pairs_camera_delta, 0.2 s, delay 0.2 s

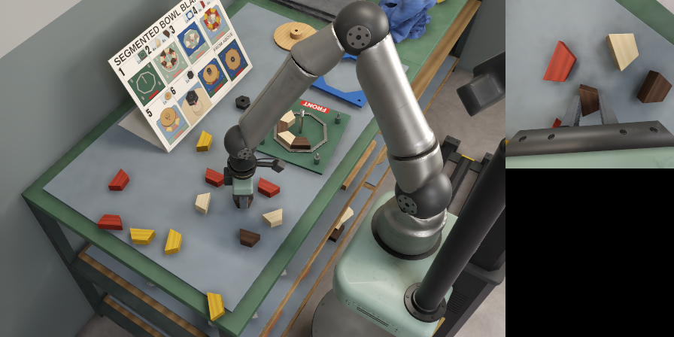R -24 76 1358, 1 61 79, 2 79 -61, 29. Camera 1162, -1 -61 -80

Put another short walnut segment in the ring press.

position x=+1 y=-18 z=-20 rotation rx=+0.0 ry=+0.1 rz=+0.0 grip=-11
